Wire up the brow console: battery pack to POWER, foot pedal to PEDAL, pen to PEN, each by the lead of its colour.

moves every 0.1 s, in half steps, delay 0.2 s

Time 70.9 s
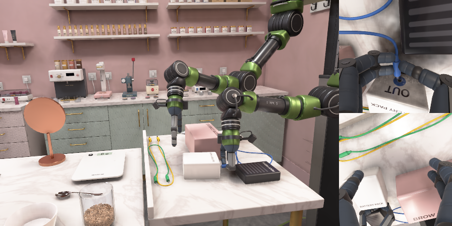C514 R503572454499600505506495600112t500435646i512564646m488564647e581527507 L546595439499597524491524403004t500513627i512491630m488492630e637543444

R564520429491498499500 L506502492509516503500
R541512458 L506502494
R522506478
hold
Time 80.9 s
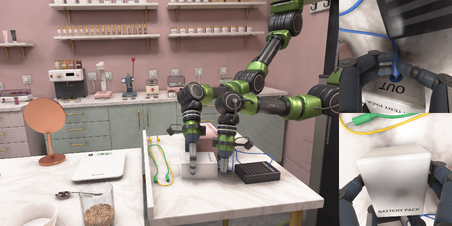C514 R514589437499600500502500600084t500449645i512550647m488550646e587529503 L541596437500595531479530407002t500510626i512491632m488491630e634541442

R516504497 L491494499
R518504498499498498500 L487494498
R522504497 L483494499
R525506498 L479492500
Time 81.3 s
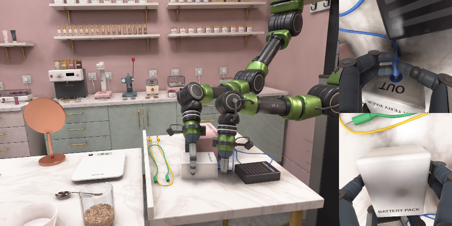C514 R514589437498600500502500600084t500449645i512550647m488550646e587529503 L541596437500595531479530407002t500510626i512491632m488491630e633540441

R528508497 L477492499
R531510499 L475490500
R535512497 L472490498
R539512498 L470488499
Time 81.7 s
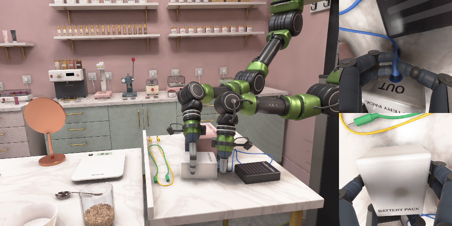C514 R514588437497600500502500600084t500449645i512550647m488550646e587530503 L540596437500595531480530407002t500510626i512491632m488491630e632539441

R541514497 L466488498
R543518497 L466486498
L468486500
hold
